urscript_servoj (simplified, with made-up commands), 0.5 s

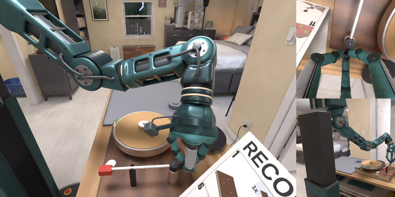R joints 20 45 63 -41 -102 -104, 554 -248 116, 1 0 -100, 30 95 0, 13, tips 0 -13 152, 13 8 152, -14 8 152. Torso joints 789. Base. Camera 445 -495 423, 6 88 -47, 100 -7 -1
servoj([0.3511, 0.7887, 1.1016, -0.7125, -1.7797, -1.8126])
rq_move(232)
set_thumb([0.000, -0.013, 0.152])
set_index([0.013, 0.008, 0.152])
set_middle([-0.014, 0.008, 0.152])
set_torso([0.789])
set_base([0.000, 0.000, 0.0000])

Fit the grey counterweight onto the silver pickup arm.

servoj([0.3511, 0.7896, 1.0975, -0.7132, -1.7817, -1.8059])
rq_move(228)
set_thumb([0.000, -0.015, 0.152])
set_index([0.014, 0.008, 0.152])
set_middle([-0.015, 0.008, 0.152])
set_base([0.000, 0.000, -0.0003])
